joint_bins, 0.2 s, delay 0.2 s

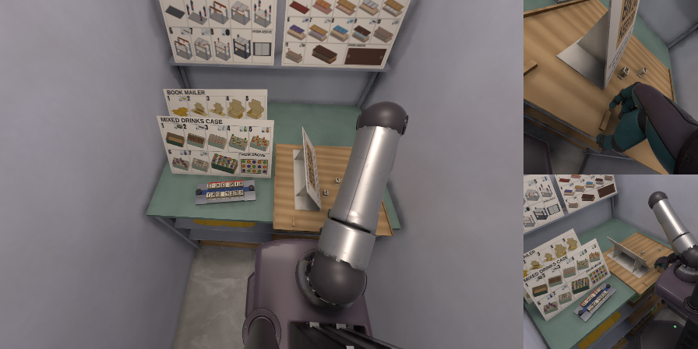R joints 19 65 -26 140 139 68 -172, 293 -132 30, 0 0 -100, 100 0 0, 35, tips 15 12 125, 15 81 126, 6 43 74, -10 40 65, -22 39 59. Torso joints 820. Base. Head 3 57. Camera 12 156 842, 54 3 -84, 5 -100 0

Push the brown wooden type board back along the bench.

128 128 128 128 128 128 128 89 128 131 128 128 126 128 128 128 128 128 128 128 128 128 128 128 128 128 128 128 128
